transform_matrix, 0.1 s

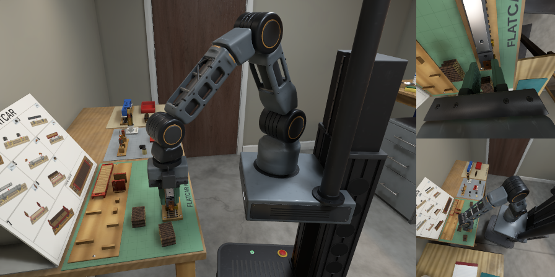R 392 263 53, 0 0 -100, -98 -22 0, 23. Base. Camera 274 815 477, 3 -91 -42, -100 -4 1
matrix: 0.221 -0.975 -0.001 0.392 -0.975 -0.221 0.000 0.263 0.000 0.001 -1.000 0.053; gripper: 0.023
base: 0.000 0.000 0.000

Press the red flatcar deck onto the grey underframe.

matrix: 0.125 -0.992 -0.021 0.407 -0.992 -0.125 -0.028 0.253 0.025 0.025 -0.999 0.071; gripper: 0.044
